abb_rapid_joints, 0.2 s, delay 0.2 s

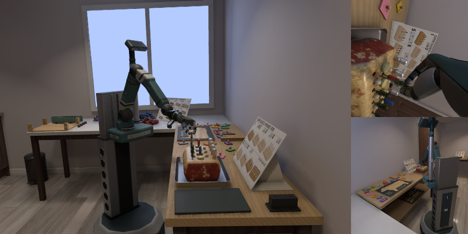R joints -5 19 119 -27 -72, 677 26 203, 72 -51 -47, 58 81 0, 3, tips 15 34 124, 16 59 126, 6 45 65. Torso joints 605. Base. Camera 1600 -1006 559, -70 69 -19, 71 71 -3
MoveAbsJ [-4.9,19.3,119.3,-26.6,-71.9], vmax, fine, tool0;
g_MoveTo 3.1;
Set_thumb [15.5,33.9,124.3];
Set_index [15.7,59.1,125.6];
Set_middle [6.4,44.8,64.7];
Set_torso [605.3];
Set_base [0.0,0.0,0.0];

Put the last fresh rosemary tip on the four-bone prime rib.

MoveAbsJ [-4.5,19.8,119.6,-27.3,-72.1], vmax, fine, tool0;
g_MoveTo 0.0;
Set_thumb [15.4,40.4,122.2];
Set_index [16.9,53.4,124.1];
Set_middle [6.4,44.7,64.5];
